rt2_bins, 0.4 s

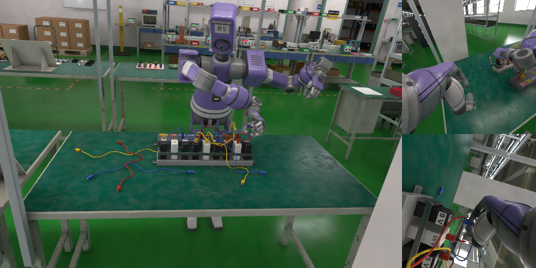R 541 68 153, 61 -71 -35, 76 64 3, 0, tips 17 36 106, 19 56 108, 7 46 63, -10 43 55. L 291 432 264, -5 -45 -89, -99 13 -1, 9, tips 17 -30 106, 18 -64 108, 7 -44 74, -10 -40 66. Base. Camera 1750 -324 692, -91 13 -40, 11 99 7

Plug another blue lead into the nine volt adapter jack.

0 126 129 148 125 130 126 254 128 128 128 128 128 128 128 128 128 128 128 128 128 128 128 128 128 128 230 128 128 128 128 128 128 128 128 128 128 128 128 128 128 128
